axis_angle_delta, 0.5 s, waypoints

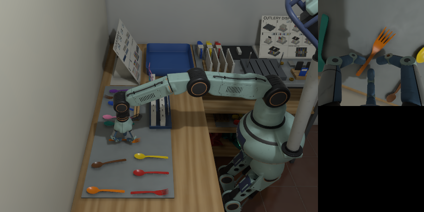R 686 61 880, 0 -6 -100, 1 100 -6, 28, tips 0 -22 133, 19 11 133, -19 11 132. Base. Camera 530 1086 1973, -1 -76 -65, -100 0 2

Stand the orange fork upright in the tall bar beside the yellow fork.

position: 0.0 0.0 -2.1; rotation: 0.00 0.00 -1.00 1.5; gripper: 2.3; thumb: 0.0 0.5 0.0; index: -0.4 -0.3 0.0; middle: 0.4 -0.2 0.0
base: 0.1 0.0 0.0
